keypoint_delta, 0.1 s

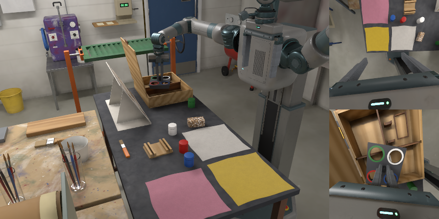R -56 654 1660, 0 100 0, 100 0 -5, 15. L 331 350 952, 0 100 0, -45 0 89, 128. Base. Camera 791, -2 47 88, 100 4 0

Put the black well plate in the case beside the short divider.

R477499536514501496485501503 L500500500500500499500500499 B500500500
